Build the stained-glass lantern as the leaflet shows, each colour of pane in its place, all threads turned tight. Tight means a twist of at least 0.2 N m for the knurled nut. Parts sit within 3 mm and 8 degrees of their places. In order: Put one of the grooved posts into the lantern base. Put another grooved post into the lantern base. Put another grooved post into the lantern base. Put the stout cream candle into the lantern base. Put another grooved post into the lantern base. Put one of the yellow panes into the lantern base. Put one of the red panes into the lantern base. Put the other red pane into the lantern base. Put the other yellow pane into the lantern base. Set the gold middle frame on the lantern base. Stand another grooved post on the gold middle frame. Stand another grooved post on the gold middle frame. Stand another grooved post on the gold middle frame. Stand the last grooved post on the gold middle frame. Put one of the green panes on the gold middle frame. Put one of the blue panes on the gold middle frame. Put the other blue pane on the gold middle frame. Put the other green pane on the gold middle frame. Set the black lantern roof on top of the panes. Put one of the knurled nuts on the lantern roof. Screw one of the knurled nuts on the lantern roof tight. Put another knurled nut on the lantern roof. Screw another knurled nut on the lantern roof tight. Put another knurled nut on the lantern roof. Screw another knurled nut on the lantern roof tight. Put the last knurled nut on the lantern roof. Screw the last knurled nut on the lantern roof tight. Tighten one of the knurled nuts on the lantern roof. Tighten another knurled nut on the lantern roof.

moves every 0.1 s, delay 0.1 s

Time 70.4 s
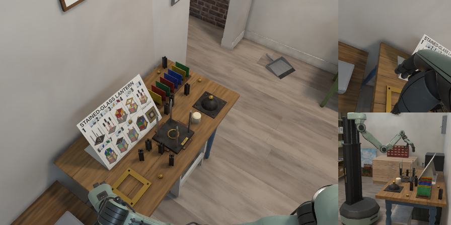C553 R443754336500600500445500584115t519487648i527625649m505626650r484626645e529751307

hold
Rm500498500
Ri497500500m500477498r500488501
Ri495500500m501448482r500451492
Ri493500499m502437455r502431465
Rm502456451r503443438
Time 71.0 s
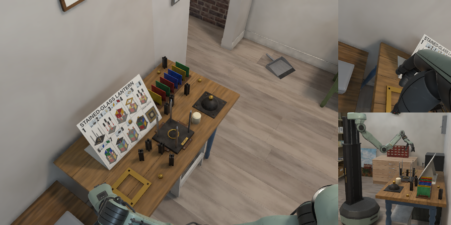C553 R443754336500600500445500584098t519487648i523624649m506583638r483589642e529751307

Rm502482466r504475447
Rm501496487
Rm500499492r500500492
hold
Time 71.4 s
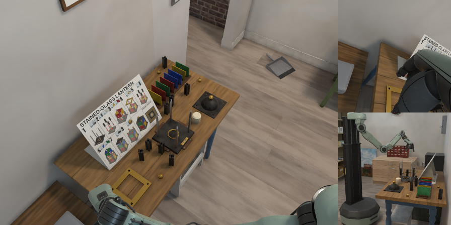C553 R443754336500600500445500584081t520487647i520621650m508553594r487548581e529751307

R500498500
R500492500e500492500
R500485500e501484500
R501479500e500479500
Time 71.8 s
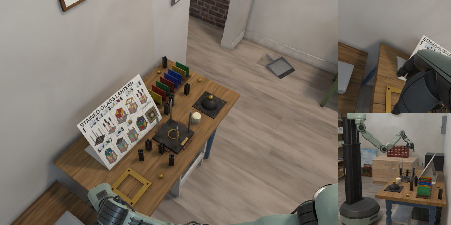C553 R442752336500600500445500584081t520487647i520621650m507552590r487548580e529750307

R501475500e498478500
R500475500e497478500
R500479500e499480500
R500481500e500481500
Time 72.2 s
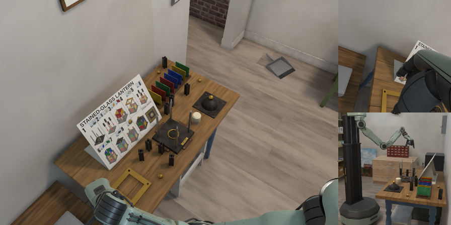C553 R443741336500600500445500584081t520487647i520621650m507552590r487548580e529740307

R500481500e500481500
R501482500e501481500
R501481500e501480500
R500480500e500479500
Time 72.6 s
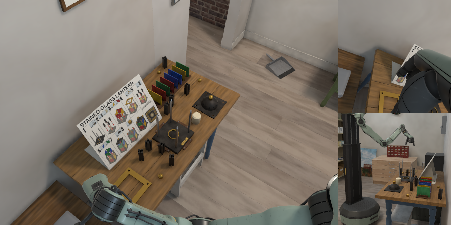C553 R443733335500600500445500584081t520487647i520621650m507552590r487548580e529731307

R500481500e501480500
R500486500e503483500
R500493500e502490500
hold
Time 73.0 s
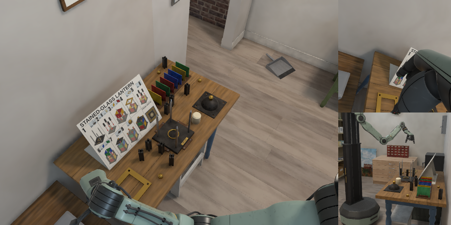C553 R443725335500600500445500584081t520487647i520621650m507552590r487548580e529723307

hold
hold
hold
hold
B500500494
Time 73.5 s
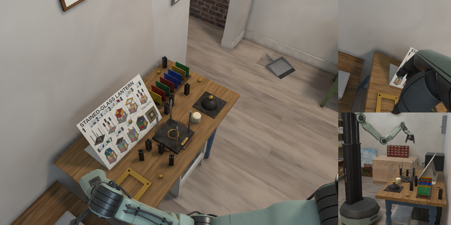C553 R443725335500600500445500584081t520487647i520621650m507552590r487548580e529722307

B500500482
B500500471
R501500502 B500500468
B500500476
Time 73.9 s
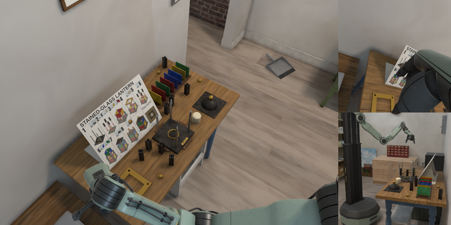C553 R445725344500600500449500586081t520487647i520621650m507552590r487548580e531722311

B501500489
R499499498 B505500491
B511500482
B518500469
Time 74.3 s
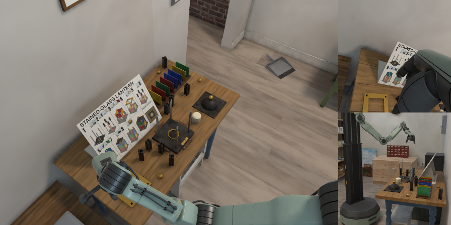C553 R449725353500600500454500589081t520487647i520621650m507552590r487548580e532722316

R501501505 B525499458
R501501505 B530499449
B533498445
R501499500 B534498442
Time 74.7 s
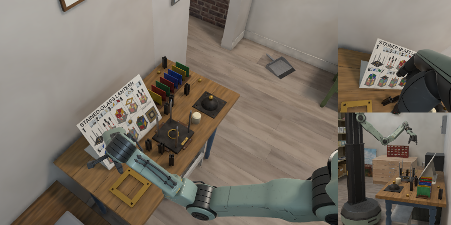C553 R454725383500600500465500594081t520487647i520621650m507552590r487548580e532722335

R501499500 B534498443
B534498445
B531498449
B527499456
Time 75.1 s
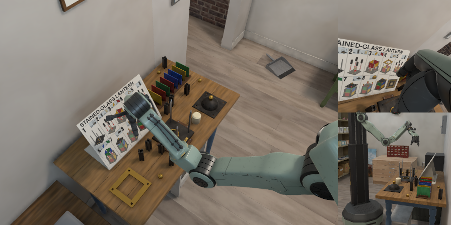C553 R468725424500600500483500598081t520487647i520621650m507552590r487548580e537722363

B521499466
B514499475
B507500487
R499499496
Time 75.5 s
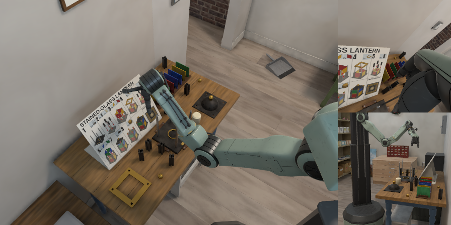C553 R481726449500600500494500600081t520487647i520621650m507552590r487548580e542722380

hold
hold
hold
hold
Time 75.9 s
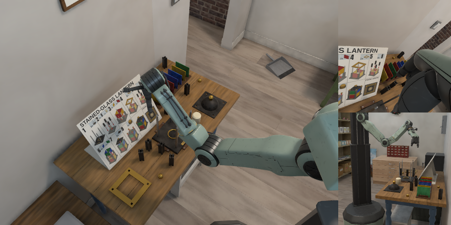C553 R481725449500600500494500600081t520487647i520621650m507552590r487548580e542722381

hold
hold
Ri500501500
R500501499t500503501i500497500
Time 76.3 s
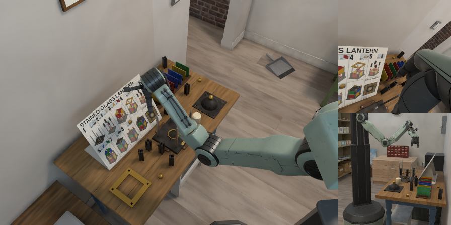C553 R482725449500600500494500600081t520487647i520621650m507552590r487548580e542722381

R501503498500501501500t500507501i500493500
R501506496501502501500t500510501i500491500
R501509493501503502500t500511500i500491500
R501512491501504503500t500510500i500491500
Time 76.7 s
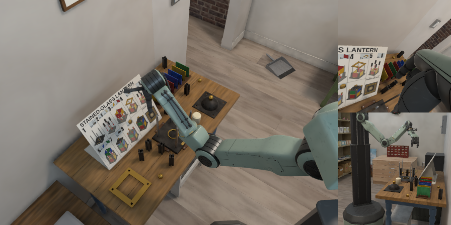C553 R482727448499600501496499600069t520494649i520613650m507552590r487548580e543723380

R502515489502506503500t500510500i500490500
R503519487502507503500t500510500i500489500
R503522486502507504500t500511500i500489500
R504524486503508504500t500511500i500489500
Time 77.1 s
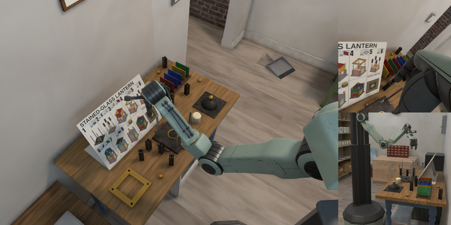C553 R482733443494600503504497600050t520507649i520600650m507552590r487548580e547729374

R506525485503509505500t500510500i500490500
R507526486503509505500t500510500i500495500
R507526487503508504500t500504500i500499500
R508526487503508504500t500505499i500492499m500500499r500500499
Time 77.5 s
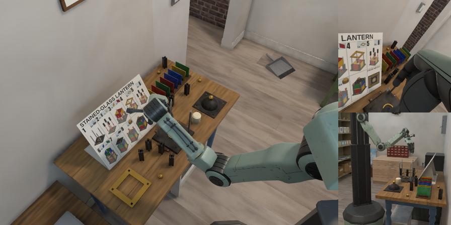C553 R484745437488599509518493598031t520521649i520588650m508552590r487548580e554737366

R509526488503509505500t500499500i500498500m501500500r499500500
R510526489503509505500t500502500i500498500r499500500
R511526490503508504500t500504500i500497500r501500500
R513526491504508504500t501514498i502487497m500500497r501500497
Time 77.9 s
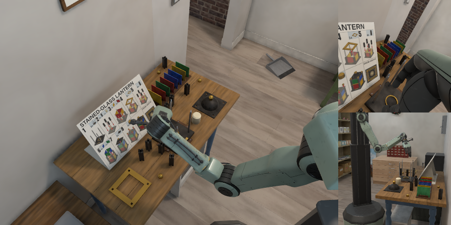C553 R488756432482597516531490594027t520523649i520586650m508552590r486548580e562743359

R513526491504509504500t500501500i500501500m499500500r501500500
R514525493504509504500i499506501r500500501
R513524494503508504500t499495501
R512522494503507503500
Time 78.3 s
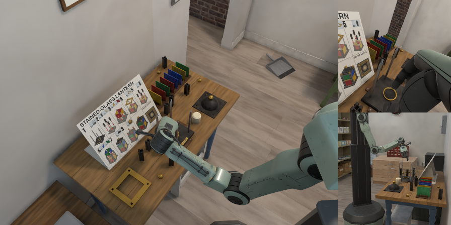C553 R494767429479595525544487589020t520528648i521583650m508552589r487548579e570747353

R512519496503506502500
R511516497502505502500
R509513498502504502500
R507511498502504502500
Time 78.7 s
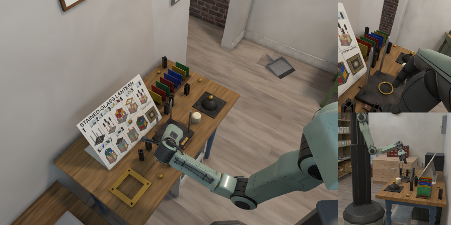C553 R499776427477592530553486583023t519527649i520586650m508552590r487548580e576749350

R506509499501503501500
R504505499
R502503500500501501500
hold
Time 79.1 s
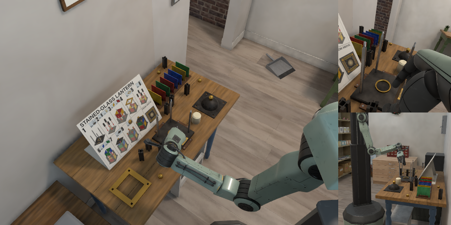C553 R501780427477591533557485581023t519527649i520586650m508552590r487548580e579750349

hold
hold
R498503501500499500500
R494508503501497500500
R489515507501495499500
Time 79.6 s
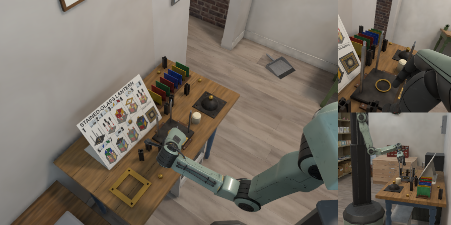C553 R501781427476591533557486581023t519527649i520586650m508552590r487548580e579750349

R486521510500493499500
R487523509500494500500
R491522507500495501500
R495520504
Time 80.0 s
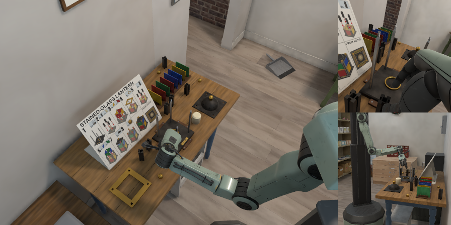C553 R496789430474591532550484585023t519527649i520586650m508552590r487548580e577750350

R497519502500498500500
R498515501
R500510500
R501505500
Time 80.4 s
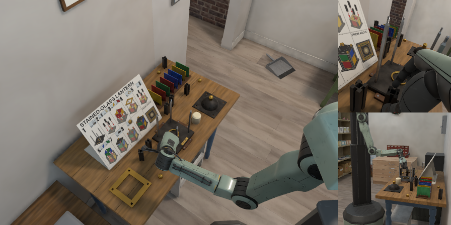C553 R494798432473591531547485587023t519527649i520586650m508552590r487548580e577749350

hold
hold
Rt500502500i500498500
Rt500506500i500494500
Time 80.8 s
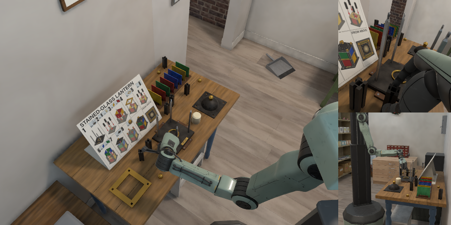C553 R494799432473591531547485587023t519527649i520586650m508552590r487548580e577749350

Rt500509500i501491500
Rt500511500i501490500
Rt500511500i501489500
Rt500500499i500498499
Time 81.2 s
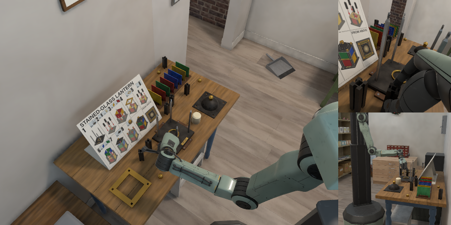C553 R494799432473591531547485587009t519536649i521577651m508552589r487548580e577749350

Rt501505497i501493497m500500498r500500498
Rt502511496i502488496m500500496r500500496
Rt502515496i502487496
Rt502515496m500500496r500500496
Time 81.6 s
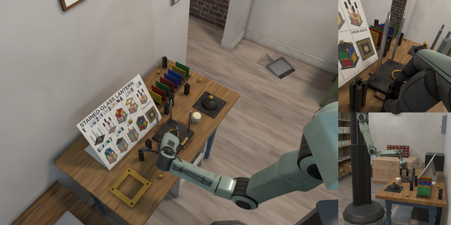C553 R494799432473591531547485587008t519536648i521574650m508552587r487549577e577749350

Rm500500496r500500497
Ri501487496m500500496r500500497
Rm500500496r499500497
R500499500
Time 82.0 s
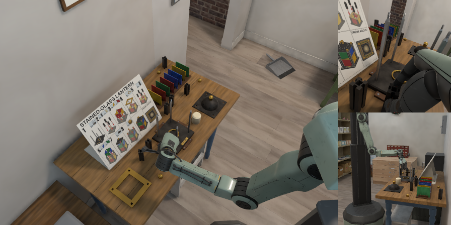C553 R494799432473591531547485587008t519536648i521574650m508552582r487549573e577749350

R500495500m500500496r500501497
R500489499
R500483499
R500479500m500501498r500501498
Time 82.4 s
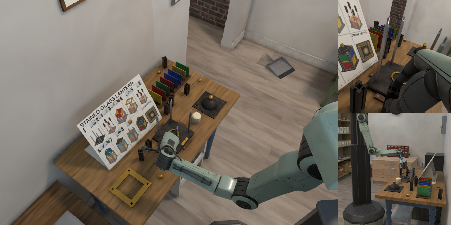C553 R494796431473591531547485587008t519536648i521574650m508553578r487549569e577749350

R500482500
R500488500
Rr500502499
hold
